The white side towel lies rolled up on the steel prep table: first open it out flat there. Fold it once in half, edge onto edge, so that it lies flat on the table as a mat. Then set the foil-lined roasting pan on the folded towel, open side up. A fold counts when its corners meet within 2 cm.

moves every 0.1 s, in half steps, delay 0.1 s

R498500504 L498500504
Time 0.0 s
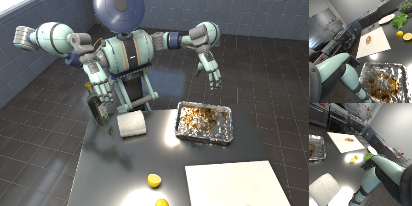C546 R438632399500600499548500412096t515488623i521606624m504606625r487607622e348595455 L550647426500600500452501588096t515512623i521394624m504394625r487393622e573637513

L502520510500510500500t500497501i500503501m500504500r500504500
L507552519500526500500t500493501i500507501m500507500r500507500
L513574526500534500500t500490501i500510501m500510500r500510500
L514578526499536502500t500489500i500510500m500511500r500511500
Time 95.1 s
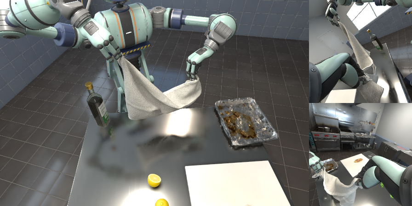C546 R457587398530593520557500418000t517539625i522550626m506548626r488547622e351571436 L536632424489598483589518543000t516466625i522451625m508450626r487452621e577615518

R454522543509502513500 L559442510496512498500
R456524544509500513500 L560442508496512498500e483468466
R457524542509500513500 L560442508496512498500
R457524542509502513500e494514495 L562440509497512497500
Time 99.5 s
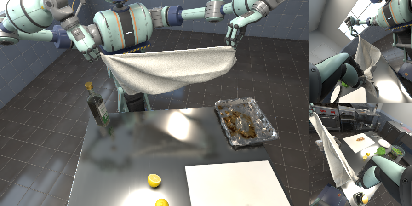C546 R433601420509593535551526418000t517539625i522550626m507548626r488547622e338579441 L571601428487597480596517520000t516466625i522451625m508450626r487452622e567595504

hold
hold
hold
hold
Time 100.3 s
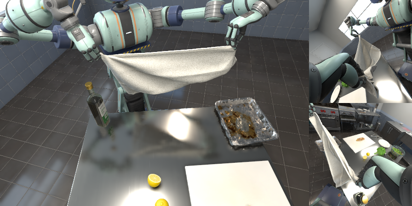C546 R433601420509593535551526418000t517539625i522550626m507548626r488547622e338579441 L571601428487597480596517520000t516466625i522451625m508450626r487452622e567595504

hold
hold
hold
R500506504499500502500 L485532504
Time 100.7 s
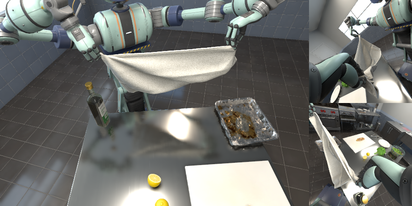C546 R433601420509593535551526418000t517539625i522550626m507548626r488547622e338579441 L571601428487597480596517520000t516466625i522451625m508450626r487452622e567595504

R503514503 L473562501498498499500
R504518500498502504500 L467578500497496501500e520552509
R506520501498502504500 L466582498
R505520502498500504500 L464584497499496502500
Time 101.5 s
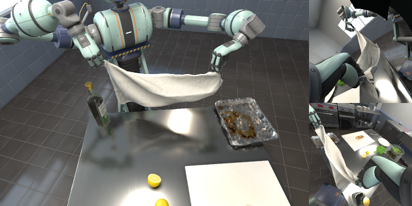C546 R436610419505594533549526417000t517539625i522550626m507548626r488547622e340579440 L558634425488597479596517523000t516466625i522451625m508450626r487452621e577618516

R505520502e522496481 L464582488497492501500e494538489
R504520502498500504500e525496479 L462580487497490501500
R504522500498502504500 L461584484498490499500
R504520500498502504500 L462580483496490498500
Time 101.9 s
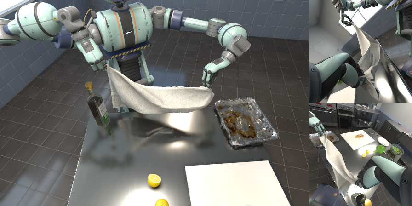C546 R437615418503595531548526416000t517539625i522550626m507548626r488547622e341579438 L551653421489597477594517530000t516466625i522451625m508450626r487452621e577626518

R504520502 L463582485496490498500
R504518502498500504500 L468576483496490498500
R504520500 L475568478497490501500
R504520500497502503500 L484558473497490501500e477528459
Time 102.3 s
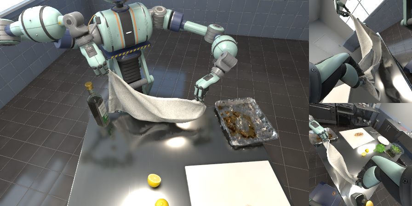C546 R438620417500595530547526416000t517539625i522550626m507548626r488547622e343578437 L543671416492596474592517536001t516466625i522451625m508450626r487452621e575635517

R504520500 L491550467497490501500
R505520502498500504500 L497542463497488501500
R504520500498500504500 L499542464499488502500
R504520500498502504500 L501542465499490502500
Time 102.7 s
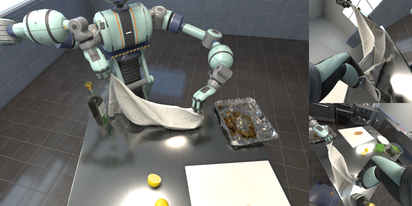C546 R440625417498596528545526415000t517539625i522550626m507548626r488547622e345578436 L542683408493596473588519543001t516466625i522451625m508450626r487452621e571640511

R504520502 L499540464497490501500
R504520502499500502500 L499538464497490501500
R504520502498500504500 L499538464499490502500
R504514502 L498528475500492500500
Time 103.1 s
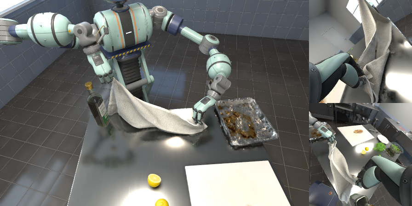C546 R441629416497596528544526414000t517539625i522550626m507548626r488547622e346577435 L543691400493596472585521549001t516466625i522451625m508450626r487452621e567643506

hold
R498498504 L498498504498498499500
hold
hold
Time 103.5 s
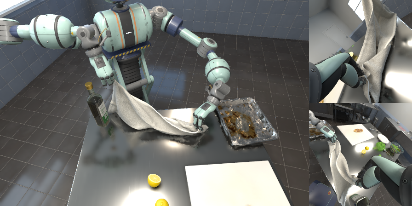C546 R442631416496596527544526414000t517539625i522550626m507548626r488547622e348576434 L543695396494596471583521552001t516466625i522451625m508450626r487452621e565645503

hold
hold
hold
hold
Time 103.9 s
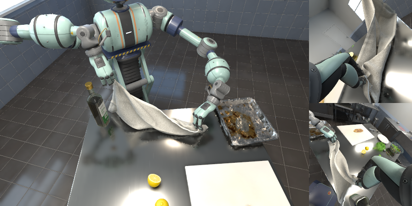C546 R441631416496596527544526414000t517539625i522550626m507548626r488547622e347577434 L543695396494596471583521552001t516466625i522451625m508450626r487452621e565645503

hold
hold
hold
hold
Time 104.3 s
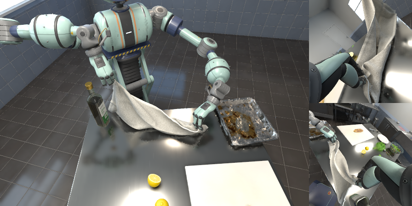C546 R441631416496596527544526414000t517539625i522550626m507548626r488547622e347577434 L542695396494596471583521552001t516466625i522451625m508450626r487452621e565645503

hold
L498498504
hold
hold
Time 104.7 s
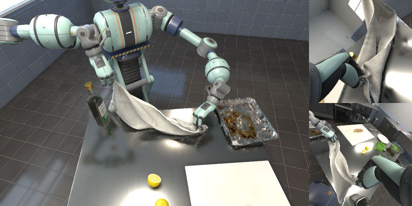C546 R441631416496596527544526414000t517539625i522550626m507548626r488547622e347577434 L543695396494596471583521552001t516466625i522451625m508450626r487452621e565645503

hold
hold
hold
hold
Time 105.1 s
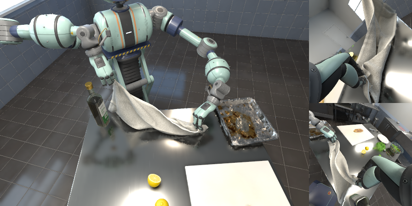C546 R441631416496596527544526414000t517539625i522550626m507548626r488547622e347577434 L543695396494596471583521552001t516466625i522451625m508450626r487452621e565645503

hold
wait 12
Lt503469486i497516492m496508495r500497501
Lt501489495i499498499m496493499r500491501
Lt499511500i500479501m498479501r500475501
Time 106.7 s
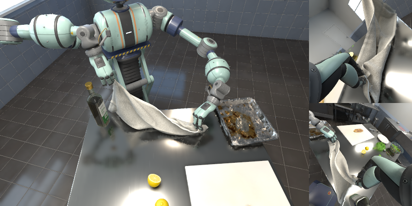C546 R441631416496596527544526414000t517539625i522550626m507548626r488547622e347577434 L543695396494596471583521552001t515466625i522450625m506449626r487451622e565645503

Lt500519500i500475500m499479500r499474500
Lt500522501i499475499m500482499r501478499
Lt500512500i499488499m499489498r501491499
Lt500503500m500495500
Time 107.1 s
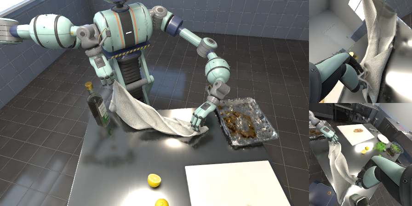C546 R441631416496596527544526414000t517539625i522550626m507548626r488547622e347577434 L543695396494596471583521552043t515483624i521424625m504426625r487423622e565645503

Li500501500m500499500
hold
hold
hold
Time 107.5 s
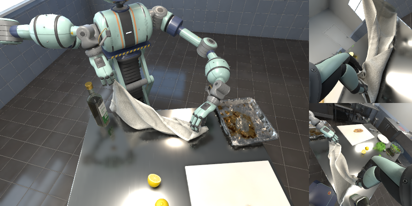C546 R441631416496596527544526414000t517539625i522550626m507548626r488547622e347577434 L543695396494596471583521552045t515483624i521423625m504423625r488422622e565645503

hold
hold
hold
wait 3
L498464504e491482476
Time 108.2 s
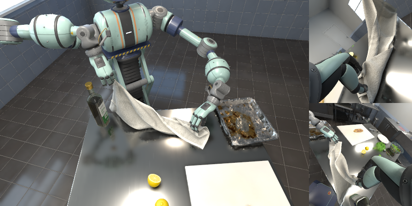C546 R441631416496596527544526414000t517539625i522550626m507548626r488547622e347577434 L543695396494596471583521552045t515483624i521423625m504423625r488422622e565645503

L498434504500498500500e499464478
L498440504504486502500e499472482
L497464503506474505500
L497478503507468508500
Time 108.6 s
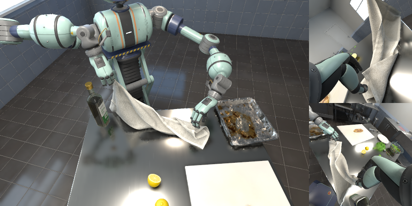C546 R441631416496596527544526414000t517539625i522550626m507548626r488547622e347576434 L542685396494596473579521558045t515483624i521423625m504423625r488422622e568639505

L497482503507466508500
L497486503508464506500
L498486505508464506500
L496484505507466508500
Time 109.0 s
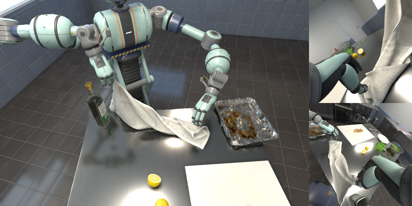C546 R441631416496596527544526414000t517539625i522550626m507548626r488547622e347577434 L542682396496597477560521578045t515483624i521423625m504423625r488422622e571634508

L496486505509466509500e496478485
L497486503509466509500
L498486504508468506500
L496492505505480504500
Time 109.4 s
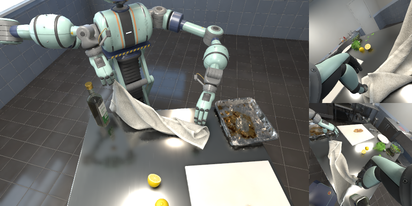C546 R441631416496596527544526414000t517539625i522550626m507548626r488547622e347577434 L542679396495598482537518591045t515483624i521423625m504423625r488422622e572628508

hold
L498498504500498500500
hold
hold
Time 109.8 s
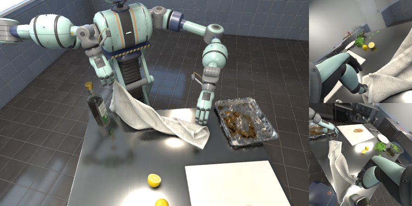C546 R441631416496596527544526414000t517539625i522550626m507548626r488547622e347577434 L542679397495598483531517594045t515483624i521423625m504423625r488422622e573628509

hold
hold
L496498505
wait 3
L499512473502506495500t500496500i500503500m500503500r500504500
L502526442505514489500t500495500i500504500m500505500r500505500
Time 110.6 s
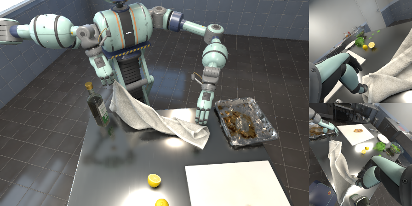C546 R441631416496596527544526414000t517539625i522550626m507548626r488547622e347577434 L542679396495599484531517593045t515483624i521423625m504423625r488422622e573628509

L501530430506516487500t500495500i500504500r500505500
L504530434504514486500i500501500m500501500r500503500
L502532444504514486500t501487497i500507499m500503499
L500534461503512488500t500499500i500502500m500501500
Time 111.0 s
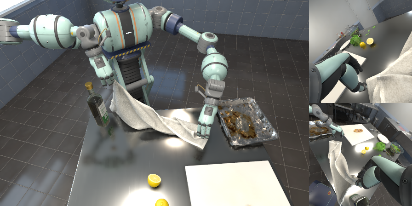C546 R441631415496596527544526414000t517539625i522550626m507548626r488547622e347577434 L544688378504599489544508589033t515476624i521428625m504428625r488428622e557632488

L496538485t500492499i500504500m500503500
L494544508t499506501i500498501m500500501
L494546517
L495542515
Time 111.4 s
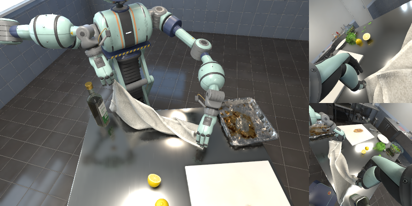C546 R441631416496596527544526414000t517539625i522550626m507548626r488547622e347577434 L544698376506599489547507588031t515475624i521430625m504429625r488428622e552638485

L494524513
L496504509
hold
hold
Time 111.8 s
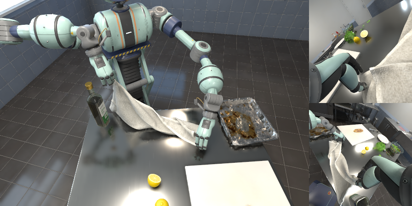C546 R441631416496596527544526414000t517539625i522550626m507548626r488547622e347577434 L544702377506599489547507588033t515477624i521429626m504429626r488428622e551640485

hold
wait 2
L498492505
hold
hold
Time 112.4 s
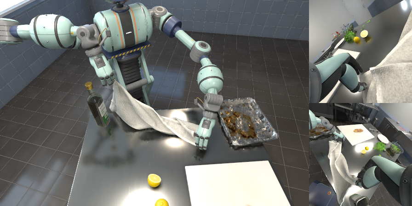C546 R441631416496596527544526414000t517539625i522550626m507548626r488547622e347577434 L544702377506599489547507588033t515477624i521429626m504429626r488428622e551640485

hold
L495498506
L491506500
L490508498
L492506503
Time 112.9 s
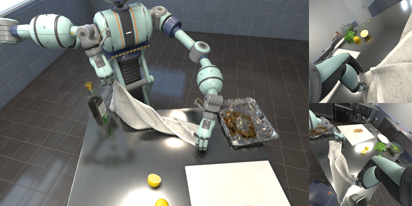C546 R441631416496596527544526414000t517539625i522550626m507548626r488547622e347577434 L543703376506599489547507588033t515477624i521429626m504429626r488428622e548641483

L496502509
L497500512
L497500512
hold
